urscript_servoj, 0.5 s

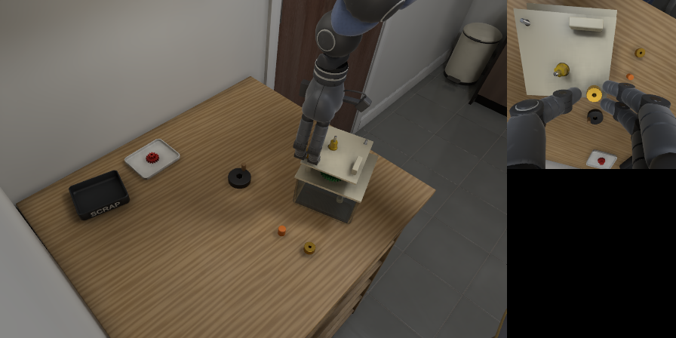R joints 130 32 -116 120 -70 27 72, 644 -119 180, 1 1 -100, -23 97 0, 30, tips 0 -27 176, 15 26 178, -15 25 178. Torso joints 591. Base. Camera 386 428 754, 41 -53 -74, -77 -63 3
servoj([2.2704, 0.5570, -2.0308, 2.0922, -1.2204, 0.4640, 1.2540])
rq_move(205)
set_thumb([0.000, -0.027, 0.176])
set_index([0.015, 0.026, 0.178])
set_middle([-0.015, 0.025, 0.178])
set_torso([0.591])
set_base([0.000, 0.000, 0.0000])

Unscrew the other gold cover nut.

servoj([2.2218, 0.5720, -1.9664, 2.0917, -1.2779, 0.4511, 2.1879])
set_thumb([0.000, -0.026, 0.176])
set_base([0.000, 0.000, -0.0002])
